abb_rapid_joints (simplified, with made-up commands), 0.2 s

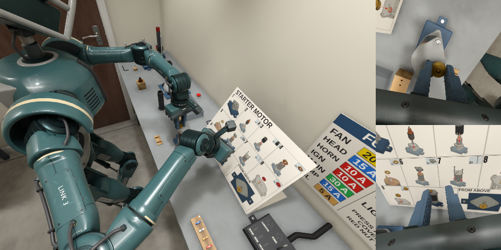R joints 48 76 -46 116 -118 50 29, 533 -330 198, 75 19 -64, 24 -97 -1, 24. L joints 91 -9 -88 71 -90 91 6, 424 -132 151, 0 0 -100, -96 -27 0, 21. Torso joints 411. Base. Camera 252 -613 673, 28 64 -71, 93 -37 3
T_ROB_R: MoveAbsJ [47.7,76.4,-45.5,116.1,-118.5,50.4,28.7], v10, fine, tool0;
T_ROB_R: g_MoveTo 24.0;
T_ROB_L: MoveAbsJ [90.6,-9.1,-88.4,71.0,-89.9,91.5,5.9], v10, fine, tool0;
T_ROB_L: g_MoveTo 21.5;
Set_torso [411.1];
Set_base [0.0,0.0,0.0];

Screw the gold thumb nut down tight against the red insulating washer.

T_ROB_L: MoveAbsJ [90.7,-8.7,-88.5,71.7,-90.0,91.0,-20.3], v20, fine, tool0;
T_ROB_L: g_MoveTo 16.0;
Set_base [-0.1,-0.3,0.0];
